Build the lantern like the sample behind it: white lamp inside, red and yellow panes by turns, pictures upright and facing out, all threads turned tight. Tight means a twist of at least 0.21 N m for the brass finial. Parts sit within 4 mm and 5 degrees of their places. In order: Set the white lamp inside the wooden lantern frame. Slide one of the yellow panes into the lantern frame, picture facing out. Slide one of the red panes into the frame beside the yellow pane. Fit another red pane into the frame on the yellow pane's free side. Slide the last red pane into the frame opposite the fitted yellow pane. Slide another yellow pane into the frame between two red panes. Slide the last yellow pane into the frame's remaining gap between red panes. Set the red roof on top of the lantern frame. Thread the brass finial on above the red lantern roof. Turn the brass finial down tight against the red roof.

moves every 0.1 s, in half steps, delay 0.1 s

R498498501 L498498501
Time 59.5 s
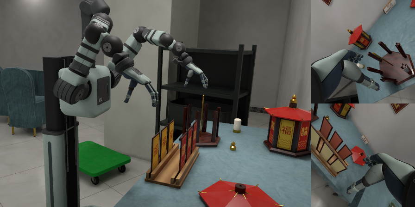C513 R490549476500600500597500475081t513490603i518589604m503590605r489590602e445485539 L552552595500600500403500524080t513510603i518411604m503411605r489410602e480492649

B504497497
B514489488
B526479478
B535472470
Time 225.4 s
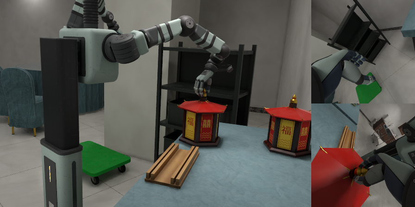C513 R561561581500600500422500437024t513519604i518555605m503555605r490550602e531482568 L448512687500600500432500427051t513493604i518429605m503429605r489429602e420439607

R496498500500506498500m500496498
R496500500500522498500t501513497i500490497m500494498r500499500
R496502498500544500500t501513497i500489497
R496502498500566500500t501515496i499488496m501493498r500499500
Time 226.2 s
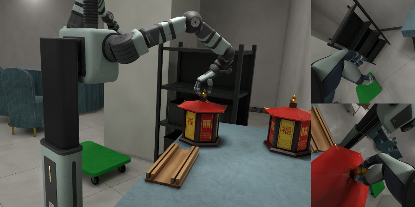C513 R560561581500600500401500510021t512521604i518554605m504555605r490549602e536479553 L448512686500600500431500427051t513493604i518429605m503429605r489429602e420439607

R496500500500608500500t502518495
R496500500500610500500
R498500500502608500500
R498500500502608500500t502513496i500490497m500494498
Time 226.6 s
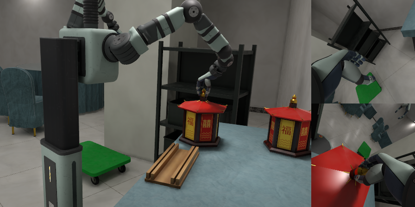C513 R560561581499600500439500579021t512521604i518554605m503555605r490549602e533469540 L448512687500600500432500427051t513493604i518429605m503429605r489429602e420439607

R498500500500608500500t502516496i499489497
R498500500500608502500t503518495i499488496m500493498
R498500500500608500500t503519495i499487496
R498500500500608500500e465466512
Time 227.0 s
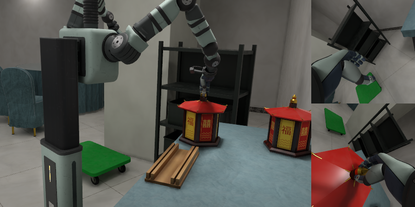C513 R560561582499600501515500599021t512522604i518554606m503555606r490549602e526459533 L448512687500600500432500427051t513493604i518429605m503429605r489429602e420439607

R498500500500606500500m501492497
R498502500500598502500
R498504500498592502500e467482582
R496504500498590502500
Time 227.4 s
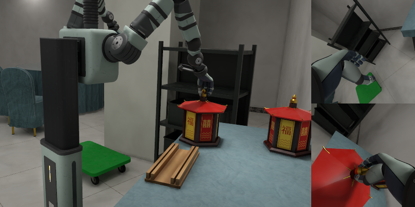C513 R561561582499600501580500560020t513522604i518555606m503556606r490549602e518451540 L448512687500600500432500427051t513493604i518429605m503429605r489429602e420439607

R496504498498588502500
R494506499498594502500
R494506499498600502500
R494506499498604502500
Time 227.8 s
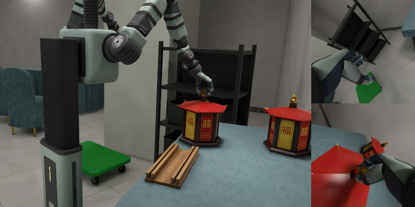C513 R561560582500600501600500496020t513522604i518555606m503555605r490549602e508450561 L448512687500600500432500427051t513493604i518429605m503429605r489429602e420439607

R494506499498608502500
R494506501498608502500
R494506501498608502500
R494506501500604504500t500518494i499486495
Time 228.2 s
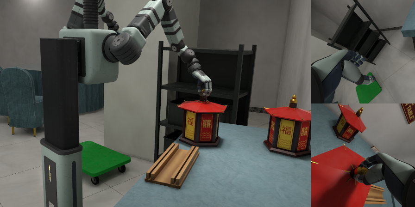C513 R561560581502600500566499425020t514522604i518555606m503555605r490549602e505457575 L448512687500600500431500427051t513493604i518429605m503429605r489429602e420439607

R494506501500598504500
R494504501500582504500
R492504503500562504500
R492504503500542502500
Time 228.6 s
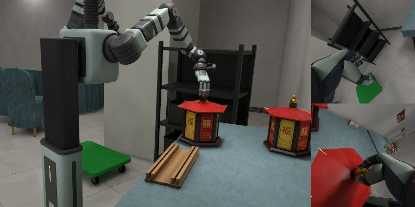C513 R561560581501600500505500400021t511521604i519553605m503555605r490549602e512467580 L448512687500600500431500427051t513493604i518429605m503429605r489429602e420439607

R492504503500520502500
hold
hold
R494506503502518504500t504523492i498486495
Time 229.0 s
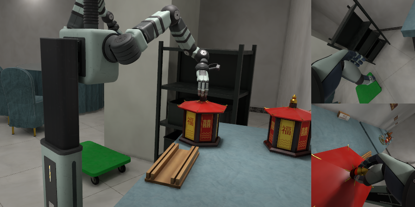C513 R561560581502600499491499400020t512521604i519553605m503555605r490549602e515470580 L448512687500600500432500427051t513493604i518429605m503429605r489429602e420439607

R494508503502538504500t504529489i498483493m501491496
R494510503503552506500i498482493m501490497
R494512503503560506500
R492512503503560506500t506529488
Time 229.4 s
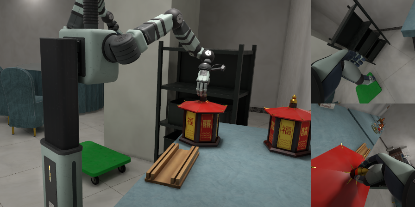C513 R561561581501600500461500408020t510522604i518553605m504555605r490549602e518474580 L448512687500600500432500427051t513493604i518429605m503429605r489429602e420439607

R492510503500558504500
R490510503500554504500
R490510503502550504500t511530488m500489495
R492510505502546502500
